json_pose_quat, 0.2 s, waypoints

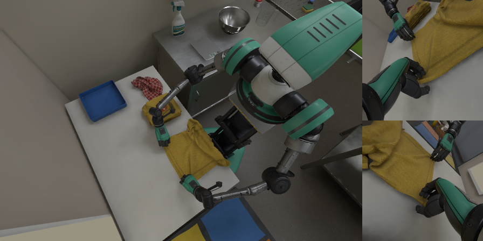R 498 -175 836, 6 3 -100, 12 99 4, 29, tips 15 24 125, 21 67 126, 4 69 125, -12 67 122, -28 70 109. L 514 127 836, 7 -4 -100, -2 100 -5, 32, tips 15 -22 124, 21 -69 125, 4 -68 125, -12 -68 122, -28 -70 109. Base. Camera 665 166 1916, -28 -34 -90, -83 55 5
{"right": {"position": [0.498, -0.175, 0.836], "rotation": [0.030, 0.059, 0.998, 0.019], "gripper": 0.029, "thumb": [0.015, 0.024, 0.125], "index": [0.021, 0.067, 0.126], "middle": [0.004, 0.069, 0.125], "ring": [-0.012, 0.067, 0.122], "little": [-0.028, 0.070, 0.109]}, "left": {"position": [0.514, 0.127, 0.836], "rotation": [0.034, -0.011, 0.999, -0.022], "gripper": 0.032, "thumb": [0.015, -0.022, 0.124], "index": [0.021, -0.069, 0.125], "middle": [0.004, -0.068, 0.125], "ring": [-0.012, -0.068, 0.122], "little": [-0.028, -0.070, 0.109]}, "base": [0.000, 0.000, 0.000]}

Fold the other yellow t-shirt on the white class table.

{"right": {"position": [0.499, -0.172, 0.834], "rotation": [0.029, 0.059, 0.998, 0.021], "gripper": 0.018, "thumb": [0.015, 0.030, 0.124], "index": [0.021, 0.061, 0.126], "middle": [0.004, 0.064, 0.125], "ring": [-0.012, 0.061, 0.122], "little": [-0.028, 0.065, 0.109]}, "left": {"position": [0.514, 0.123, 0.834], "rotation": [0.033, -0.011, 0.999, -0.025], "gripper": 0.024, "thumb": [0.015, -0.026, 0.124], "index": [0.021, -0.065, 0.125], "middle": [0.004, -0.063, 0.125], "ring": [-0.012, -0.063, 0.122], "little": [-0.028, -0.065, 0.109]}}
